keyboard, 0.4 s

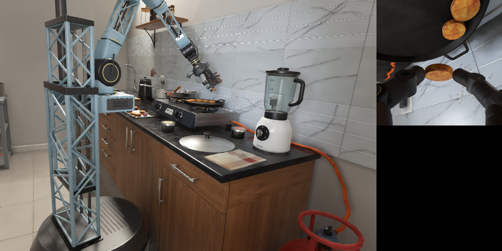R 157 93 1555, 60 80 -3, 25 -15 95, 39, tips 0 -32 176, 30 103 172, 0 30 178, -30 103 173. Base. Camera 1157, 2 23 97, 100 -7 0

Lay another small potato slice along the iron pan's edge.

> d31 f46 s3 e1 x15
